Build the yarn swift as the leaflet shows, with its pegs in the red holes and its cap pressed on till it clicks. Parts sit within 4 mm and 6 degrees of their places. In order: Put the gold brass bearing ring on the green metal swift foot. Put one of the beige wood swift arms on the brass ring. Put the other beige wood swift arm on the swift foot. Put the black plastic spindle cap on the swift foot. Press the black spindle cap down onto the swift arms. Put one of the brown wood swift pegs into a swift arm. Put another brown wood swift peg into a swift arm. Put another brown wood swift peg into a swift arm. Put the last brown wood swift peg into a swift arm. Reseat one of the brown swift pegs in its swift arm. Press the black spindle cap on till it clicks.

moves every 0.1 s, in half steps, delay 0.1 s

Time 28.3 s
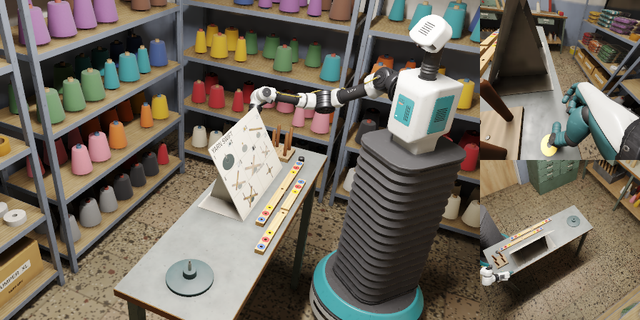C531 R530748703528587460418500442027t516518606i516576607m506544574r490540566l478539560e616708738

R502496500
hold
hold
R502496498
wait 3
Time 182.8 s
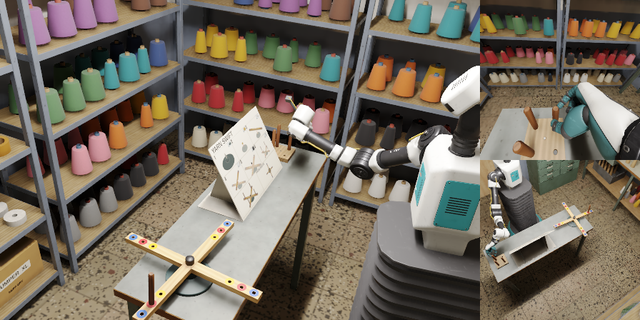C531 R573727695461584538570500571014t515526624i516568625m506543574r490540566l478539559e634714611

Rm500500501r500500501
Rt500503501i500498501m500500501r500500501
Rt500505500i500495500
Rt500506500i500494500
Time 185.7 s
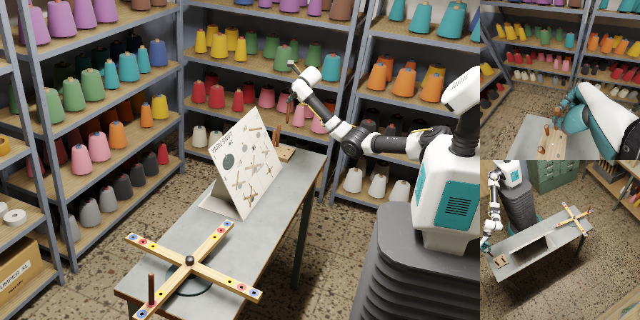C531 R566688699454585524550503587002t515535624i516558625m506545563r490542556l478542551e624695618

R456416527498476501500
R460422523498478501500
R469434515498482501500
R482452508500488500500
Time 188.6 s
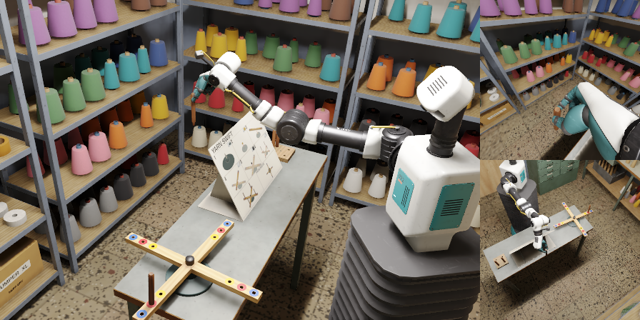C531 R462668634450585487484505599002t515535624i516558625m506545563r490542556l478542551e554664580

B517504572
B516503566
B514503560
B513503554
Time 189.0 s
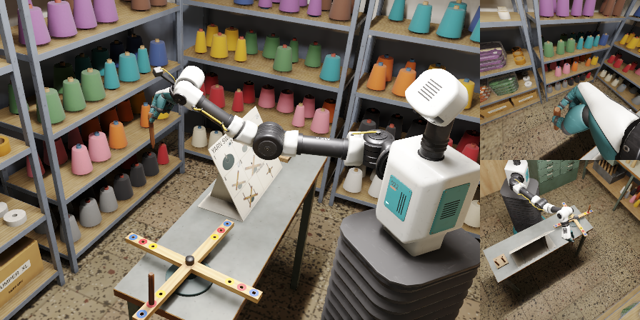C531 R433667587453585477463505593002t515535624i516558625m506545563r490542556l478542551e533665555

B511503545
B508502534
B505501524
B503501514
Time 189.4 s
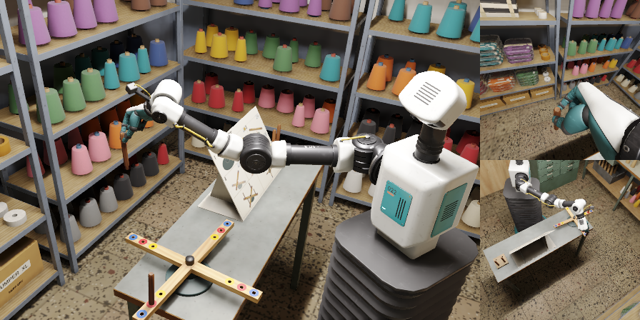C531 R419668553457586471450505587002t515535624i516558625m506545563r490542556l478542551e523665536

R507496505
hold
hold
hold
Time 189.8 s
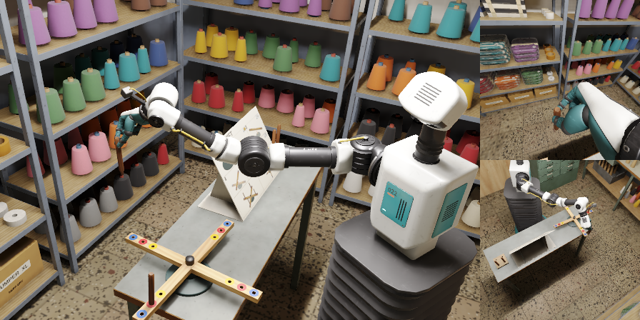C531 R418667548458585469448505585002t515535624i516558625m506545563r490542556l478542551e522665533

hold
R508510490500498500500
R515524482500496500500
R521546469500492500500
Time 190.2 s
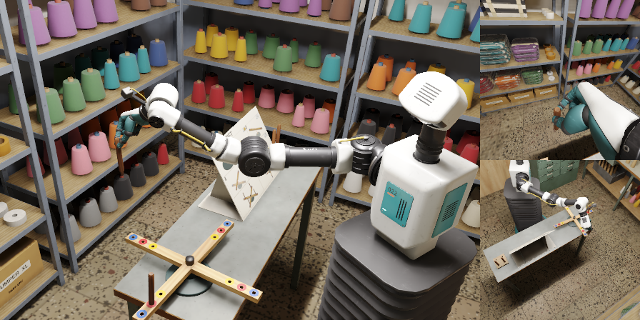C531 R418668547458585469448505585002t515535624i516558625m506545563r490542556l478542551e522666533

R525560458498488499500
R528572451498486499500
R529576447498486499500
R530580445499486497500
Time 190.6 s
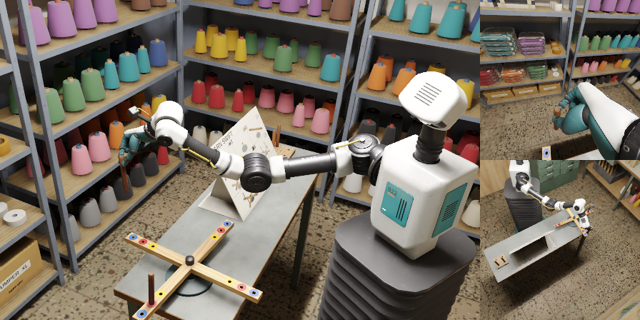C531 R423681539461585466441506581002t515535624i516558625m506545563r490542556l478542551e525683535

R530580445499486497500
R529576447499486497500
R526572450498486499500
R522556461498490499500
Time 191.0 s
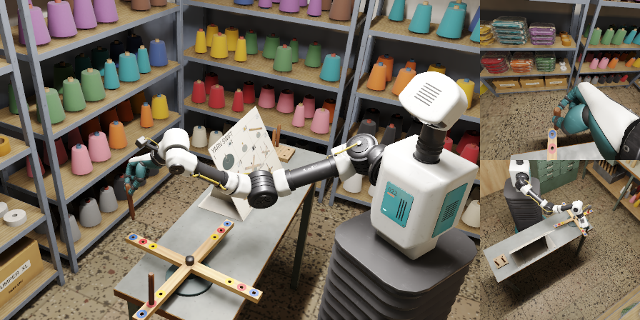C531 R428699527466586461434507575002t515535624i516558625m506545563r490542556l478542551e531698536

R516538474498492499500
R509516486
hold
hold
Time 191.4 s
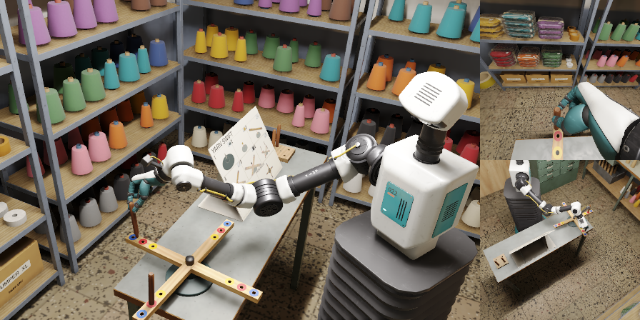C531 R431709521468585458429508570002t515535624i516558625m506545563r490542556l478542551e535705536

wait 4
R503494499
hold
R503496499
hold
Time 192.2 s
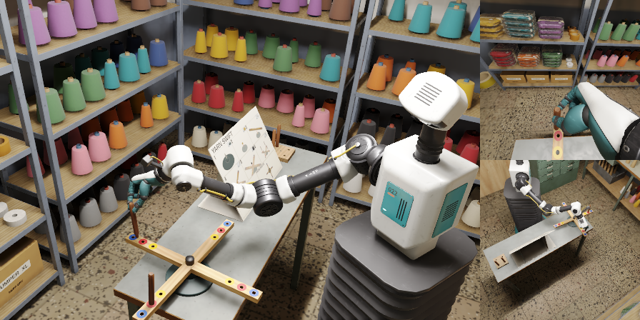C531 R431709521469585458429508570002t515535624i516558625m506545563r490542556l478542551e535705536

Rt506532485r500501500
hold
hold
hold
R513500498502508501500
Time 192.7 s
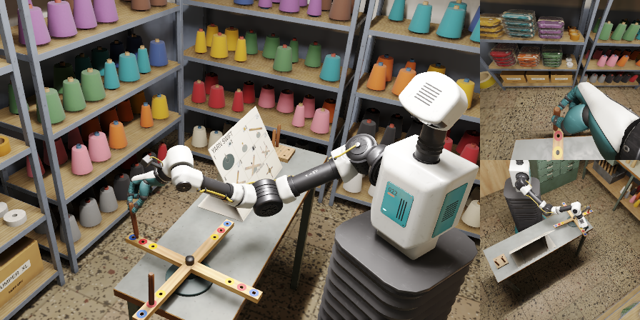C531 R431709521469585458429508570002t517534624i516558625m506545563r490543556l478542551e535705536

R522506497502514501500
R527508497502516501500
R525506496502516501500
R516504497
